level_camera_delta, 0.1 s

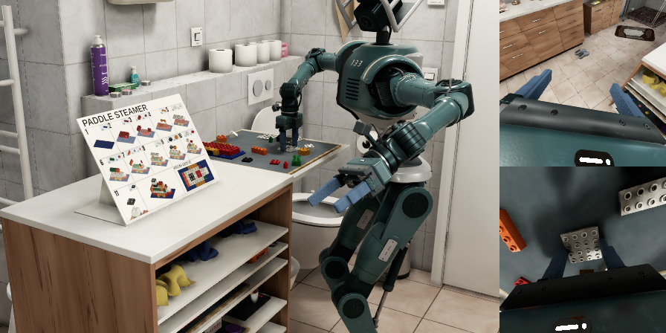R 149 603 2180, 0 100 0, 66 0 75, 60. L 148 408 1065, -79 47 -38, -29 25 92, 110. Base. Camera 1506, 0 30 95, 100 0 0

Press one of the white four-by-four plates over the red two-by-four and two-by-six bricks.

R500502500500500500461 L500500500 B500500500
